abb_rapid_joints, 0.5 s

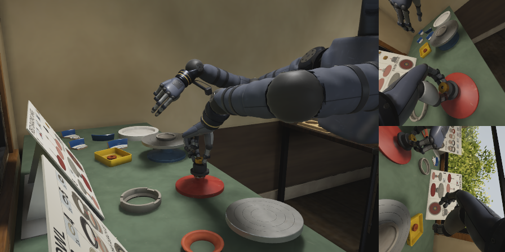R joints 41 61 -28 99 83 -54 -67, 620 -335 211, 66 -13 -74, 27 96 7, 53, tips 15 13 124, 24 81 125, 6 80 125, -10 40 66, -22 39 59. L joints 87 14 -100 96 63 -49 37, 499 -105 98, 0 2 -100, -57 82 1, 22, tips 15 -28 124, 24 -65 125, 6 -65 125, -10 -40 58, -21 -40 53. Torso joints 676. Base. Camera 644 800 434, -12 -96 -24, -99 12 0
T_ROB_R: MoveAbsJ [41.4,61.0,-27.8,99.2,82.8,-54.1,-66.5], vmax, fine, tool0;
T_ROB_R: g_MoveTo 52.7;
T_ROB_R: Set_thumb [15.2,12.9,124.4];
T_ROB_R: Set_index [24.1,80.7,125.3];
T_ROB_R: Set_middle [5.9,80.4,125.3];
T_ROB_R: Set_ring [-9.6,39.9,65.9];
T_ROB_R: Set_little [-21.6,38.7,59.2];
T_ROB_L: MoveAbsJ [86.5,14.1,-100.0,96.4,63.4,-48.9,37.4], vmax, fine, tool0;
T_ROB_L: g_MoveTo 21.9;
T_ROB_L: Set_thumb [15.1,-28.2,124.1];
T_ROB_L: Set_index [24.4,-64.7,125.4];
T_ROB_L: Set_middle [6.3,-65.4,124.9];
T_ROB_L: Set_ring [-9.6,-40.4,57.8];
T_ROB_L: Set_little [-21.3,-40.2,52.8];
Set_torso [675.6];
Set_base [0.0,0.0,0.0];

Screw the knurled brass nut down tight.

T_ROB_R: MoveAbsJ [41.5,61.0,-27.8,99.2,82.8,-54.1,-66.5], vmax, fine, tool0;
T_ROB_R: g_MoveTo 53.1;
T_ROB_R: Set_thumb [15.3,12.9,124.4];
T_ROB_R: Set_index [24.1,80.9,125.3];
T_ROB_R: Set_ring [-9.6,39.8,65.9];
T_ROB_R: Set_little [-21.3,38.8,58.9];
T_ROB_L: MoveAbsJ [82.7,12.3,-93.9,80.6,103.4,-51.6,-34.2], vmax, fine, tool0;
T_ROB_L: g_MoveTo 7.2;
T_ROB_L: Set_thumb [16.4,-44.0,119.6];
T_ROB_L: Set_index [22.4,-55.7,122.4];
T_ROB_L: Set_middle [6.1,-57.9,122.4];
T_ROB_L: Set_ring [-10.4,-42.5,56.0];
T_ROB_L: Set_little [-21.2,-40.9,51.9];
Set_base [-0.1,0.0,0.0];
